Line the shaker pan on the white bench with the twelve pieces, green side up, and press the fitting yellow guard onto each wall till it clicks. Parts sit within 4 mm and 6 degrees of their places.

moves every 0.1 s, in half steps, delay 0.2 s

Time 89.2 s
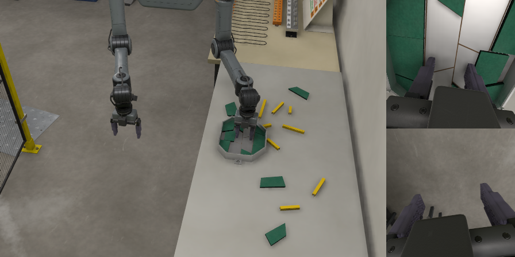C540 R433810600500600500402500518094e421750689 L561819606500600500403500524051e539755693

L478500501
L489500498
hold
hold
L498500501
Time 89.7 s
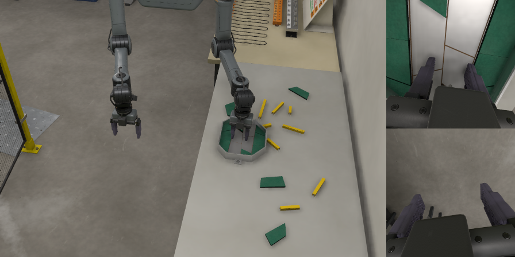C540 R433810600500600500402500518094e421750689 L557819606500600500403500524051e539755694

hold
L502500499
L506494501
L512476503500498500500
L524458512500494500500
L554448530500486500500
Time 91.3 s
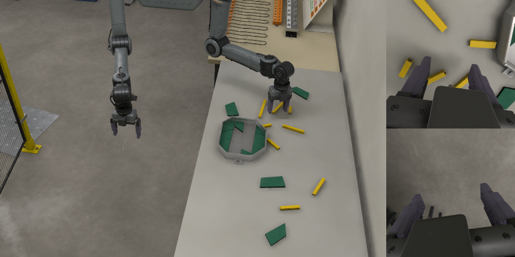C540 R433810600500600500402500518094e421750689 L607807645499600500403499475064e534755697

L581500617502468499500
L574500622502468499500
L570500622502468499500
L558500616502472499500
L547500602500476500500
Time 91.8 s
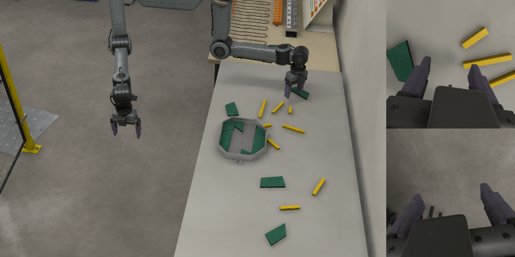C540 R433809600500600500402500518094e421750689 L629807677500600500415500447064e541755694

L531500569500482500500
L516500535502490499500
L505500514
hold
hold
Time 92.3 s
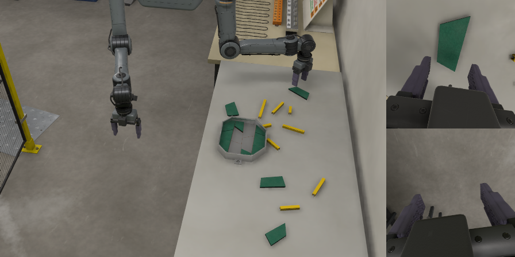C540 R434810600500600500402500518094e421750689 L638807697500600499426499433064e547755695

hold
L505522494
L511544487
L514552485
L515550484
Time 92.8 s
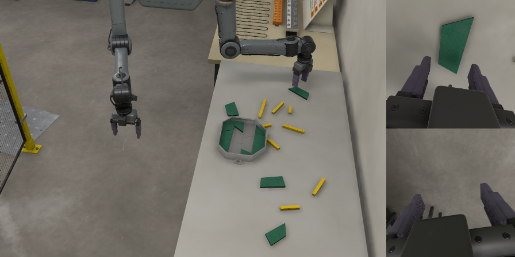C540 R433810600500600500402500518094e421750689 L639812696500600500426500433064e548755695

L509534489
L504516495499500498460
L500508500499500498460
L500506500500500500460
hold
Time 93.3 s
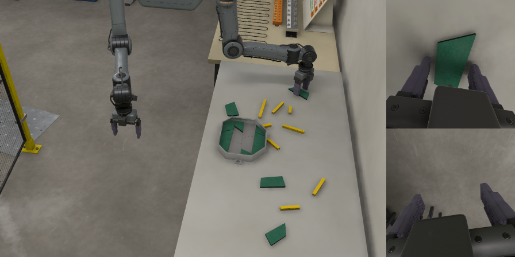C540 R433810600500600500402500518094e421750689 L641820694500600500426500433064e551754695

L500500500500500500460
L500500500500500500490
L500500500500500500490
L500500500500500500490
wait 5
L494474492500494500500
L483448477500486500500
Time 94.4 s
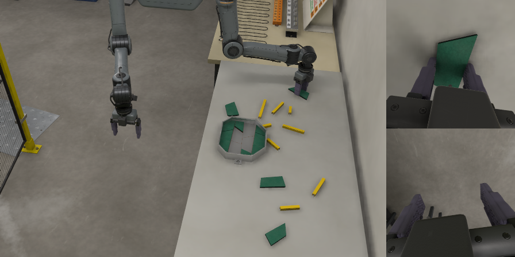C540 R433810600500600500402500518094e421750689 L641821694500600500426500433047e551754695

L464440447500468500500
L441446419500448500500
L427468400500438500500
L421490392498432501500
L417500390498428501500
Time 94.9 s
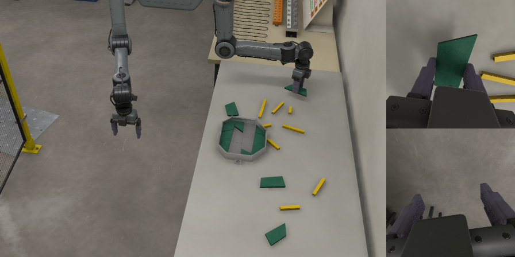C540 R433810600500600500402500518094e421750689 L629807677501600501455501411047e541755698

L416502388498428501500
L415502391498430501500
L415500391498430501500
L414500389498428501500
L413502390498428501500
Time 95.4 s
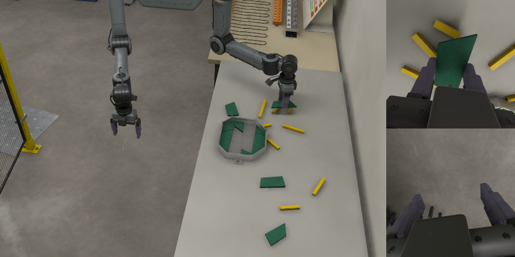C540 R433810600500600500402500518094e421750689 L605807646501600500522500402047e540755705

L412502393498428501500
L412500393498428501500
L412500393500428503500
L413500395501430502500
L419500403500436500500
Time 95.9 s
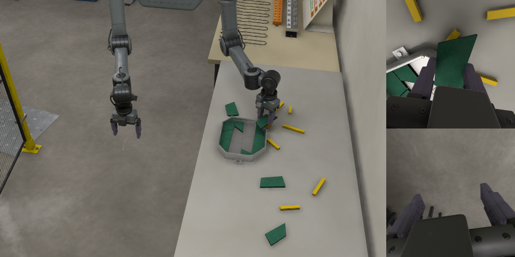C540 R433810600500600500402500518094e421750689 L583807619500600500575500434047e549754698

L430500418500444500500
L452500444498460501500
L476498470497480500500
L491500491500492500500
hold
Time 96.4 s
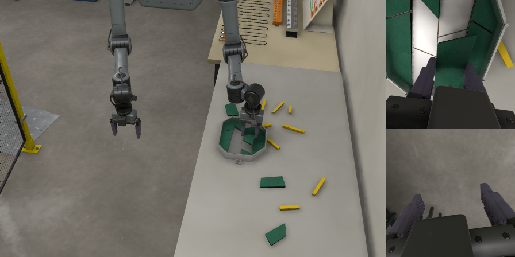C540 R433809599500600500402500518094e421750689 L565807597500600500598500479047e551752678

hold
hold
L500514500
L500526500
L497530500
L499530498
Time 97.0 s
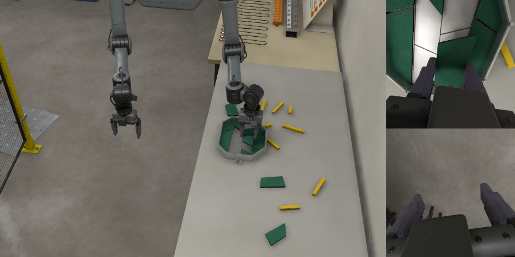C540 R434810600500600500402500518094e421750689 L565808597500600500598500481047e549752676

L502526499
L500518500
L500512500
L501510502
L500506500
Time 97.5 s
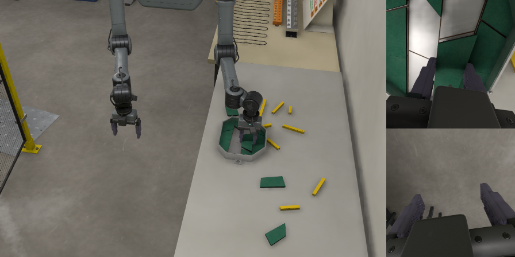C540 R433810600500600500402500518094e421750689 L564816596500600500598500481047e540752674

hold
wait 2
L501500502500500500515
L500500500500500500505
L500500500
hold
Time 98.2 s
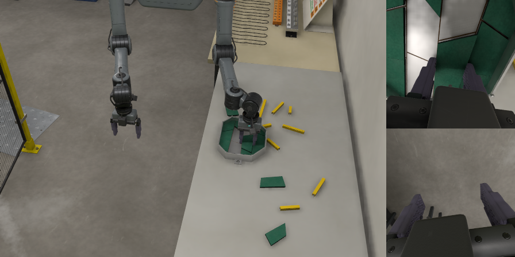C540 R433810600500600500402500518094e421750689 L564817596500600500598500481047e539752674

hold
hold
L500498500
L503480500500502500500
L508462501500508500500
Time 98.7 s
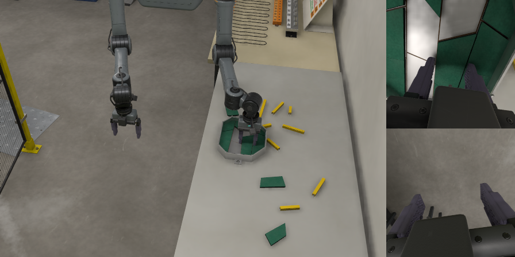C540 R433810600500600500402500518094e421750689 L564817596500600500598500481052e539752674

L527456503500528500500
L545458507500552500510
L564474510500574500500
L575492512500586500500
L578500512500590500500
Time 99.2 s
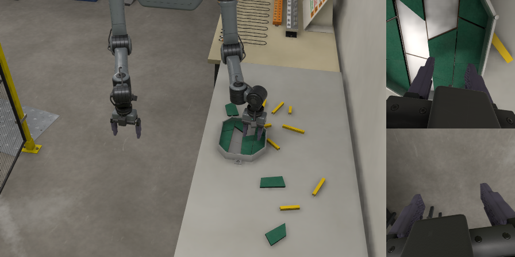C540 R433810600500600500402500518094e421750689 L572807597500600500588500453052e550753678

L580500511500592500500
L580500511500592500500
L581500513500592500500
L581500513500594500500
L581500513499592498500
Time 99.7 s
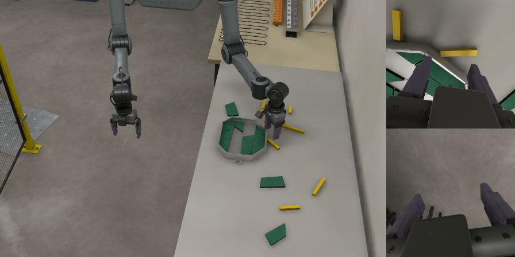C540 R433809600500600500402500518094e421750689 L594807601500600500519500402062e551752677

L581498510499592498500
L580498511502592499500
L580500511502592499500
L581500513500592500500
L581500513500592500500
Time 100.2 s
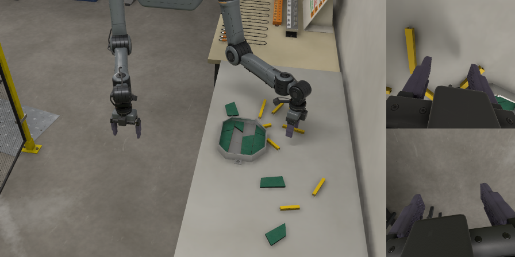C540 R433810600500600500402500518094e421750689 L614807604500600500442500419062e557750673

L580498511499590498500
L575498512499586498500
L564498510500574500500
L544498505500550500500
L521500502500526500500
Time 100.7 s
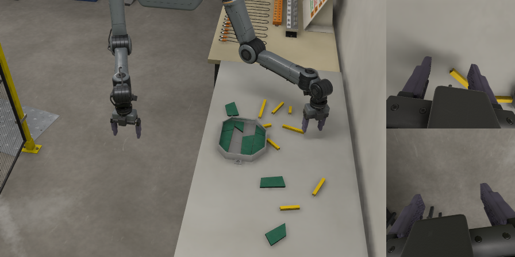C540 R433810600500600500402500518094e421750689 L638807608500600500400500500062e575742668

L507502502500510500500
hold
hold
hold
hold
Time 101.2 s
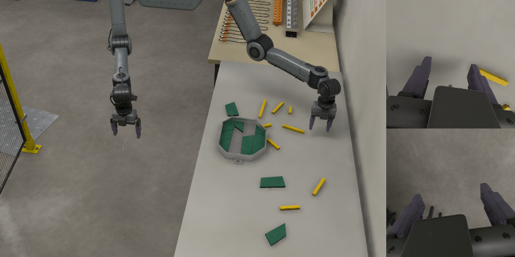C540 R433810600500600500402500518094e421750689 L643807608500600500402500519062e578740668

B500504494
B500511484
B501519473
B502526462
B502533452
B502539444
